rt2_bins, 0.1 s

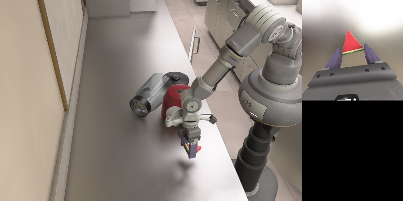R 550 59 63, 3 13 -99, 21 97 13, 67. Camera 1054 626 918, -39 -67 -64, -87 50 1

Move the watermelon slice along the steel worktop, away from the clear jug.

0 128 129 120 128 128 128 77
